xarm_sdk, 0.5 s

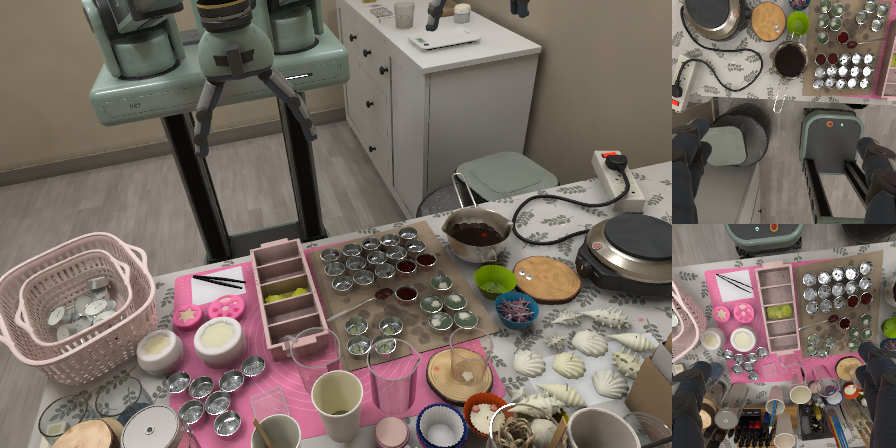R 653 41 345, -1 2 -100, 6 100 2, 126, tips 0 -75 146, 12 74 147, -12 74 147. L 520 424 417, 0 0 -100, 0 -100 0, 126, tips 0 75 145, 12 -74 147, -12 -74 147. Camera 1255 39 638, -78 13 -61, 23 97 -9
right.set_servo_cartesian([653.0, 41.0, 345.0, 178.8, -0.4, 176.7])
right.set_gripper_position(850)
right.move_thumb(0.0, -74.9, 145.6)
right.move_index(11.5, 73.6, 146.7)
right.move_middle(-11.5, 73.6, 146.7)
left.set_servo_cartesian([519.7, 423.8, 416.9, -179.9, -0.3, 0.0])
left.set_gripper_position(850)
left.move_thumb(0.0, 75.2, 145.4)
left.move_index(11.5, -74.1, 146.5)
left.move_middle(-11.5, -74.1, 146.5)

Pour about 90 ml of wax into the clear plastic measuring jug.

right.set_servo_cartesian([618.2, 160.6, 281.4, 169.9, -4.7, 153.7])
left.set_servo_cartesian([519.7, 423.9, 416.8, -179.9, -0.3, 0.0])
